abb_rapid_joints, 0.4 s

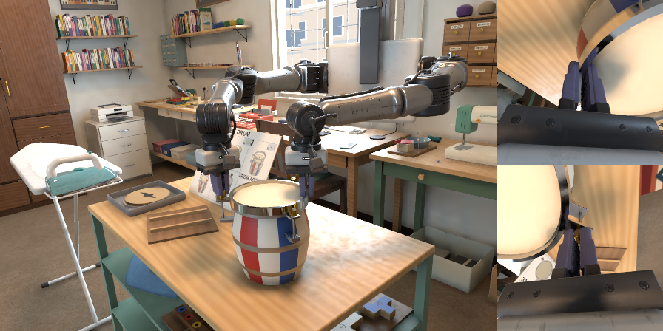R joints 93 21 -108 45 -76 80 -34, 710 -241 224, 0 0 -100, 84 -54 0, 6. L joints 87 -2 -93 50 90 -86 -107, 636 -45 215, -1 0 -100, 35 -94 0, 8. Torso joints 394. Base. Camera 1431 232 536, -84 -46 -29, -46 89 -7
T_ROB_R: MoveAbsJ [93.3,20.6,-108.0,45.1,-75.7,80.5,-34.4], vmax, fine, tool0;
T_ROB_R: g_MoveTo 5.9;
T_ROB_L: MoveAbsJ [87.3,-1.7,-93.4,50.3,90.5,-85.9,-107.5], vmax, fine, tool0;
T_ROB_L: g_MoveTo 7.9;
Set_torso [394.1];
Set_base [0.0,0.0,0.0];

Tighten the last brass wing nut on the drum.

T_ROB_R: MoveAbsJ [93.5,20.5,-108.6,45.2,-75.2,80.2,-17.5], vmax, fine, tool0;
T_ROB_R: g_MoveTo 0.2;
T_ROB_L: MoveAbsJ [87.3,-1.6,-93.4,50.4,90.5,-86.0,-107.6], vmax, fine, tool0;
T_ROB_L: g_MoveTo 0.1;
Set_base [0.0,0.1,0.0];
